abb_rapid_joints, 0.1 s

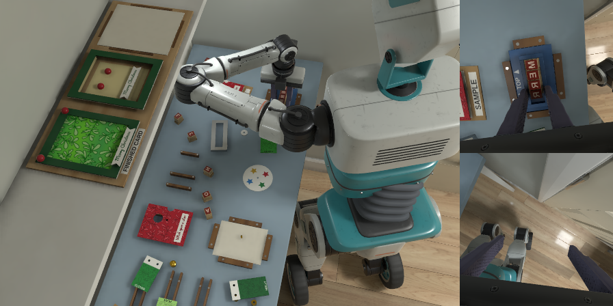R joints -13 130 45 127 -44 85 -124, 293 -229 270, 0 0 -100, 0 -100 0, 128. L joints 89 54 -98 127 84 -83 49, 355 202 32, 0 0 -100, -40 -92 0, 34. Torso joints 313. Base. Camera -575 452 1313, 52 -3 -86, -16 -99 -6
T_ROB_R: MoveAbsJ [-13.3,130.0,45.2,126.6,-43.7,85.4,-124.3], vmax, fine, tool0;
T_ROB_R: g_MoveTo 128.0;
T_ROB_L: MoveAbsJ [88.8,54.2,-98.4,126.5,83.8,-82.8,49.4], vmax, fine, tool0;
T_ROB_L: g_MoveTo 33.7;
Set_torso [312.6];
Set_base [0.0,0.0,0.0];

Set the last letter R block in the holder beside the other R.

T_ROB_L: MoveAbsJ [89.1,54.2,-98.1,126.6,84.2,-83.1,49.4], vmax, fine, tool0;
Set_base [-0.1,0.0,0.0];
